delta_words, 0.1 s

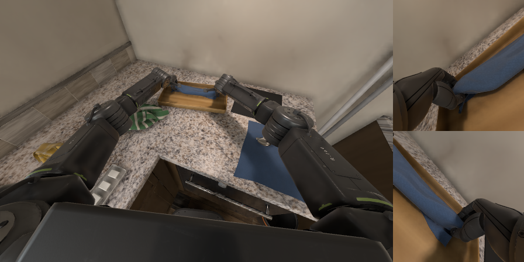R 117 488 611, 2 98 22, 8 -22 97, 8, tips 13 29 104, 17 49 105, 3 50 105, -10 50 102, -24 51 92. L -128 487 658, 3 98 22, -14 22 -97, 3, tips 14 -36 102, 18 -52 105, 3 -50 105, -10 -49 102, -23 -51 92. Base. Head 6 54. Camera 1422, 0 81 58, 100 0 0

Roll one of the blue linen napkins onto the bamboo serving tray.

R right 0 open 8t500495500i500504500m500504500r500504500l500504500 L down 1 open 17t498515503i500499500m500497500r500496500l500496500 B500500500
